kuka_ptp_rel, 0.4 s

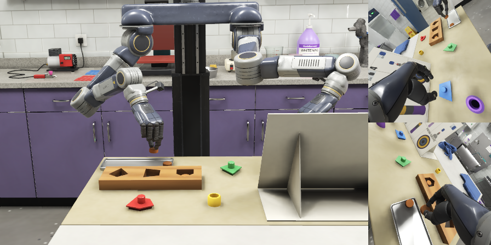R joints 66 44 -85 117 45 -75 5, 431 -145 886, 0 -1 -100, 82 57 -1, 3, tips 15 32 124, 16 58 125, 7 44 66, -10 42 59, -21 40 53. L joints -4 77 82 65 -44 -114 -122, 534 324 928, 0 0 -100, -35 94 0, 33, tips 15 -23 124, 24 -71 125, 6 -71 125, -10 -40 66, -21 -39 60. Torso joints 567. Base. Camera 1757 -85 1324, -96 3 -27, 3 100 -2

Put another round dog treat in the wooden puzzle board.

R: PTP_REL {A1 -14.64, A2 7.59, A3 10.08, A4 -19.22, A5 7.10, A6 5.79, A7 -4.78}
R: GRIP(0.4)
R: SET_thumb({thumb_x -0.1, thumb_y 4.2, thumb_z -1.2})
R: SET_index({index_x 0.7, index_y -2.6, index_z -1.2})
R: SET_middle({middle_x 0.1, middle_y 1.0, middle_z -2.6})
R: SET_ring({ring_x -0.9, ring_y 0.5, ring_z -1.1})
R: SET_little({little_x -0.6, little_y 1.6, little_z -1.8})
L: PTP_REL {A1 -0.12, A2 0.10, A3 -0.08, A4 0.45, A5 -0.06, A6 -0.31, A7 -0.16}
L: GRIP(33.7)
SET_torso({t1 -1.0})
